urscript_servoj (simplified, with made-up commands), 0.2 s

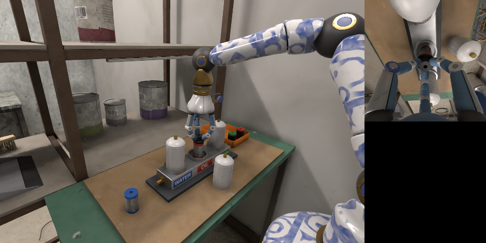R joints 50 40 67 94 -39 72 -116, 531 -40 155, 0 1 -100, -78 63 0, 20, tips 0 -18 145, 16 9 146, -15 8 146. Torso joints 471. Base. Camera 151 445 460, 64 -67 -38, -72 -70 3
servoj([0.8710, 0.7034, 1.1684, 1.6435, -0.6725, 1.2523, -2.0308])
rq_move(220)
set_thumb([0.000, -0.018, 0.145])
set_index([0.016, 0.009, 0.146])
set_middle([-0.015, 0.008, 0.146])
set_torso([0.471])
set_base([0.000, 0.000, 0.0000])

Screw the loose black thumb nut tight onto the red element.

servoj([0.8711, 0.7064, 1.1636, 1.6562, -0.6779, 1.2385, -2.0253])
rq_move(246)
set_thumb([0.000, -0.004, 0.138])
set_index([-0.003, -0.002, 0.135])
set_middle([0.004, 0.000, 0.135])
